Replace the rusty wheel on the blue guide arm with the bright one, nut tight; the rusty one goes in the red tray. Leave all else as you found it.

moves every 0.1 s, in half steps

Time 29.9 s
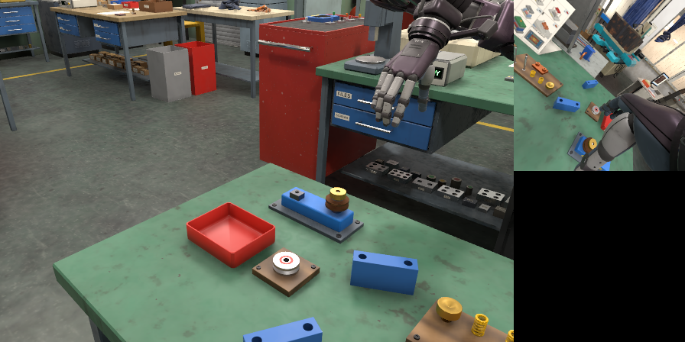C527 R561555416500600500428500431081t513490603i518589604m503590605r489590602l476588586e574512500

R502498500
B503498499
B512492497
B524483494
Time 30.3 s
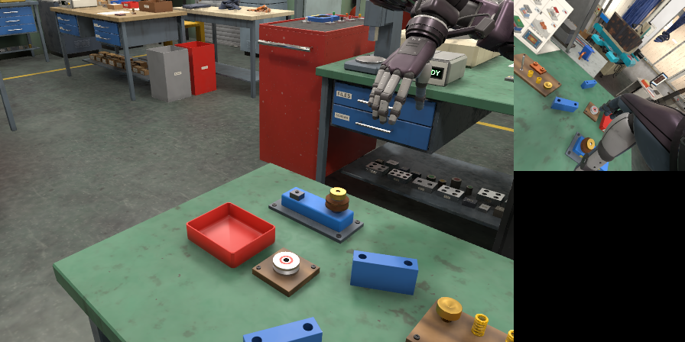C527 R558554416500600500427500431081t513490603i518589604m503590605r489590602l476588586e572512500

R494504496 B535474492
B543468490
R496504498 B548465488
B549464487
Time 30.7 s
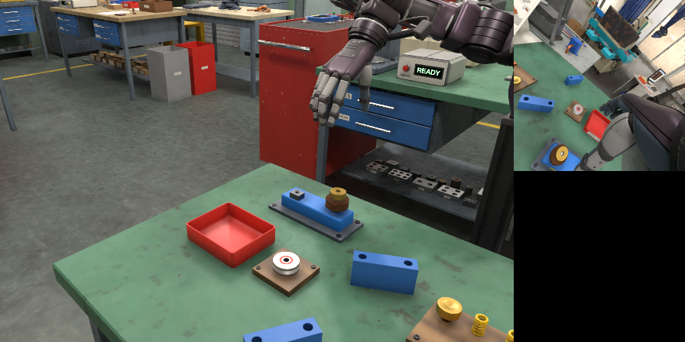C527 R533555417500600500425500434081t513490603i518589604m503590605r489590602l476588586e553512501

B549464488
B545467489
B538472491
B528480493
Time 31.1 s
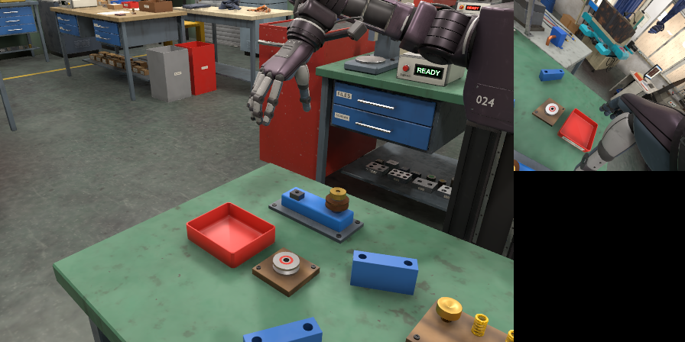C527 R509556419501600500423501436081t513490603i518589604m503590605r489590602l476588586e530512502

B516488496
hold
hold
hold
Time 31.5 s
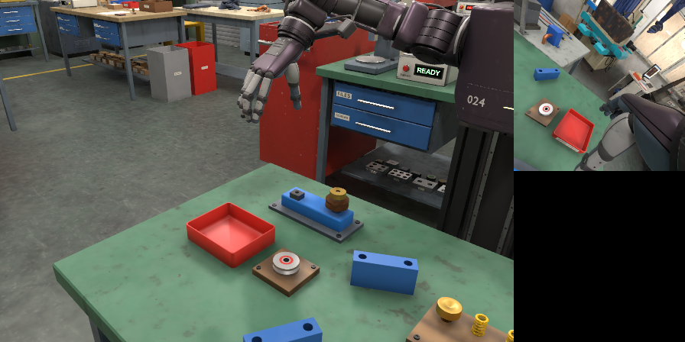C527 R506555420500600500423500436081t513490603i518589604m503590605r489590602l476588586e525512503

hold
hold
hold
hold
hold
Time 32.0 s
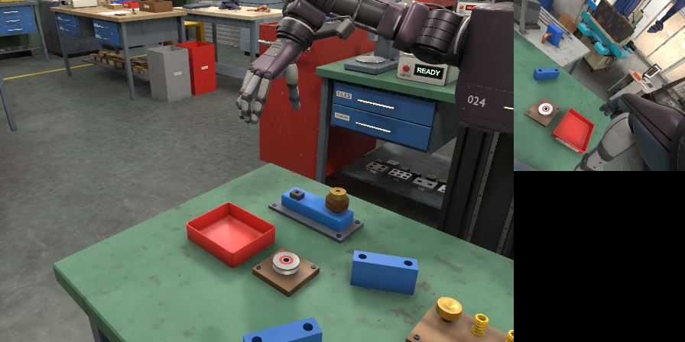C527 R506555420500600500423500436081t513490603i518589604m503590605r489590602l476588586e525512503

R502496500
R502486500e500488502
R502474500e500474502
R504468498e500468500
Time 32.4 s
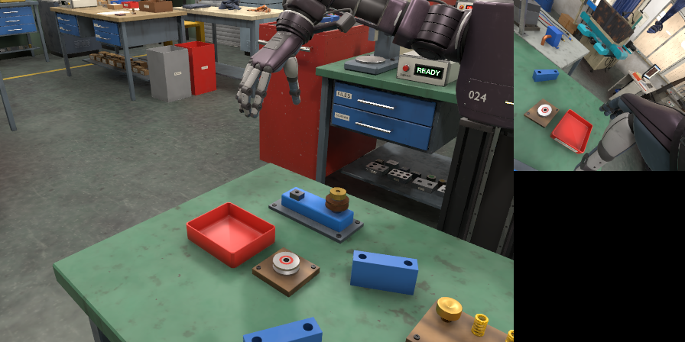C527 R506552420500600500423500436081t513490603i518589604m503590605r489590602l476588586e525509503

R504478498e500480500
hold
hold
hold
hold
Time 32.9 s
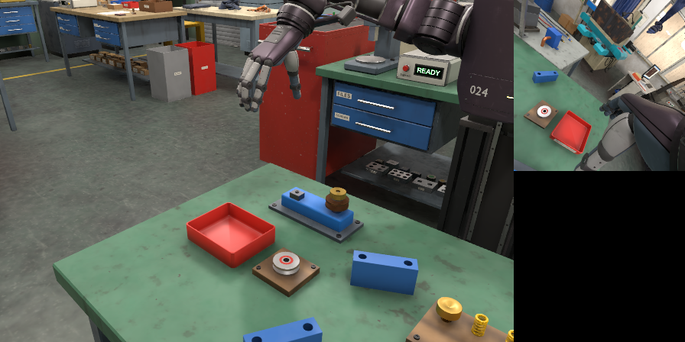C527 R506550420500600500423500436081t513490603i518589604m503590605r489590602l476588586e525507503

Ri501500500r500491501l500498501
Rm501500500r500464495l502480506
R502500500i502500500m502500500r502447473l505455497
Rr502458456l506449473
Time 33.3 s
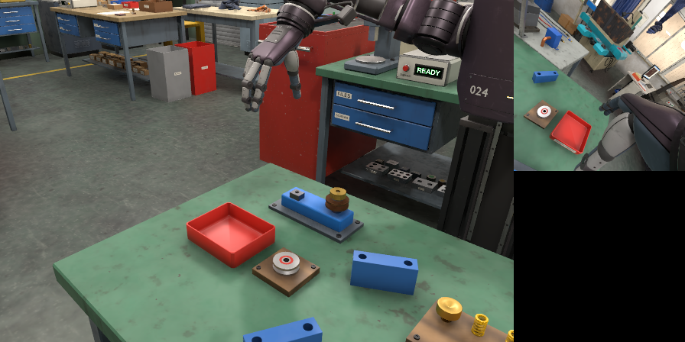C527 R506550420500600500423500436081t513490603i519589604m505590605r490542586l480552589e525507503

Rr502481463l503469461
Rl502491469
Rl500500489
Rr500501496l501500496
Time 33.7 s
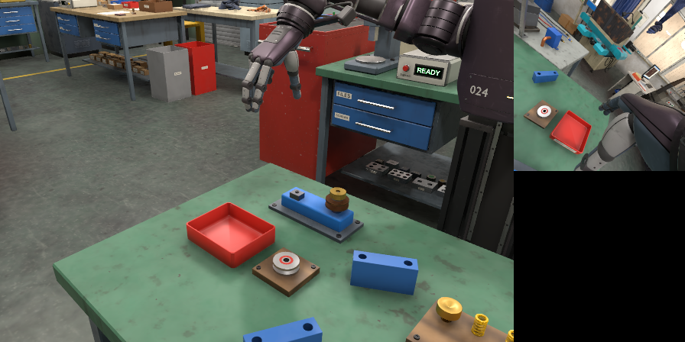C527 R506550420500600500423500436081t513489603i520589604m505590605r491533558l482532552e525507503

R502498498r500501497
R498496492494500504500
R491490480486500509500
R484484469479498513500
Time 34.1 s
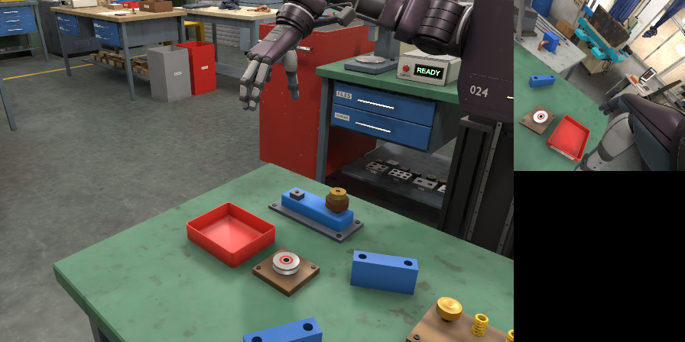C527 R504549417497600494423494436081t513489603i520589604m505590605r492534556l482532551e525507503

R480474457471496518500e498504500
R479468449463492522500e498506502
R483458441455488525500e498506502
R490450436451482527500e498510502
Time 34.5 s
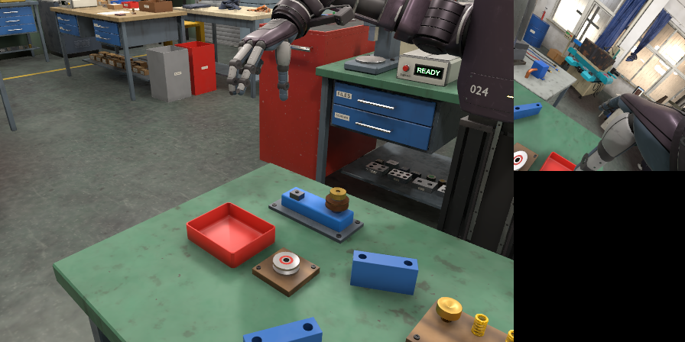C527 R500542406484593468430466437081t513489603i520589604m505590605r492534556l482532551e525508503

R504444434449472527500e496516502
R524442435450462529500e496518502
R547446439453452527500e496516504
R571460450461442524500e496516504
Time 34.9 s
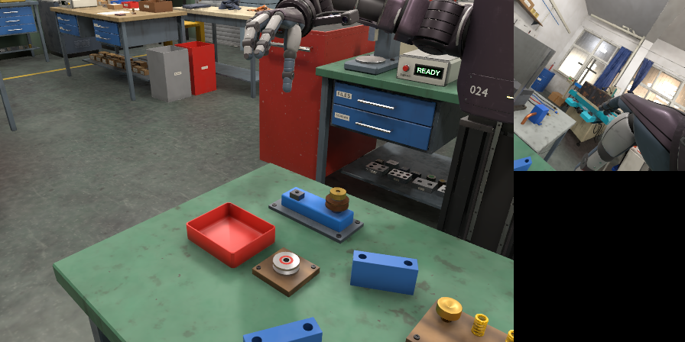C527 R505531392482574435457435438081t513489603i520589604m505590605r492534556l482532551e524511502

R590478465471434522500e496518504
R601504482485430521500e496520504
R606530498499426520500
R603556516515428519500e496520500
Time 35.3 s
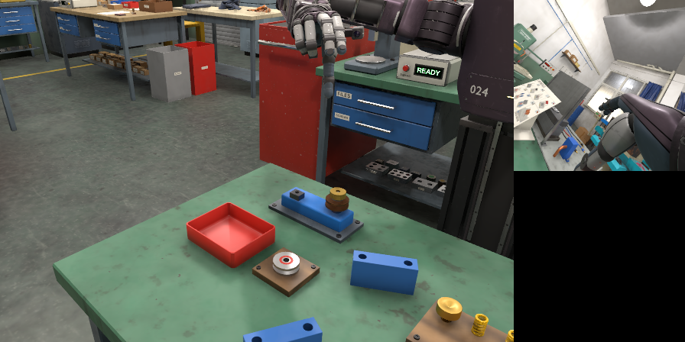C527 R526533389506568427499427432081t513489603i520589604m505590605r492534556l482532551e523514503

R594578533527434521500e496520502
R575594548539442522500e498514502
R555604559547450521500e498514502
R534604566551460523500e498516502
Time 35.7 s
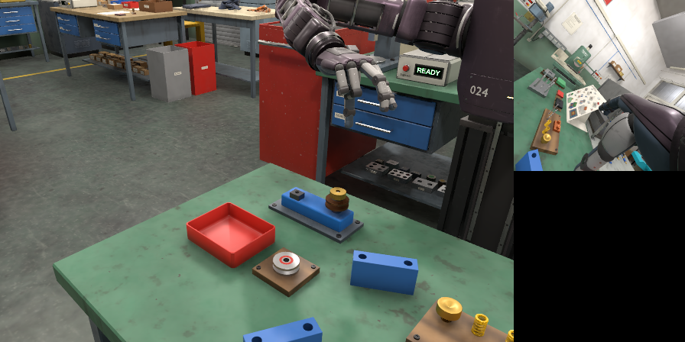C527 R540552400518586453536450422081t513489603i520589604m505590605r492534556l482532551e523517503

R514600569553470523500e498512502
R498590568551478523500e498512502
R489576563547486523500e498512500
R485558553539492522500e500506500
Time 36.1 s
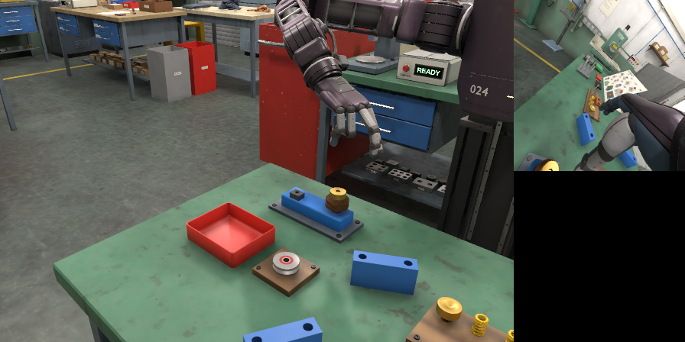C527 R538570414508599486553484416081t513489603i520589604m505590605r492534556l482532551e522520503

R484542541531494518500e500502500
R486528529523496513500e500502500
R491516517512498507500e500500500
R498506506506500504500e500500502
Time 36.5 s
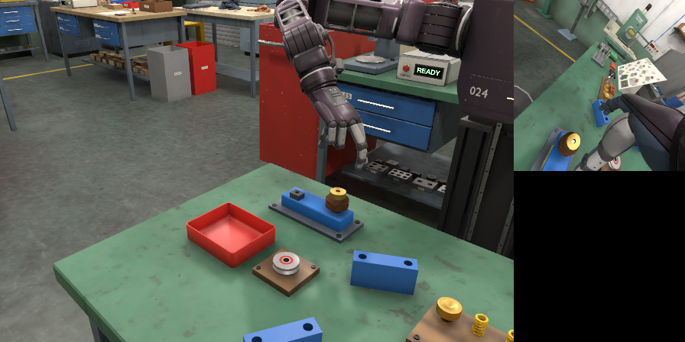C527 R535575420501600500555499417081t513489603i520589604m505590605r492534556l482532551e522520503

hold
hold
R502500498
hold
R502502500t500511501i500486501m500488500
